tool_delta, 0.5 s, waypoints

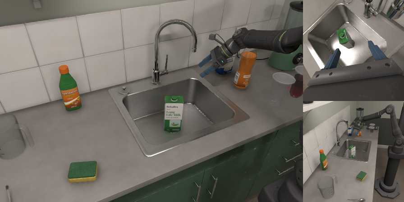R 242 575 980, -69 72 6, 9 0 100, 87. Camera 732, 0 62 79, 100 0 0

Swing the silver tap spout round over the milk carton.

R540569413496498504500
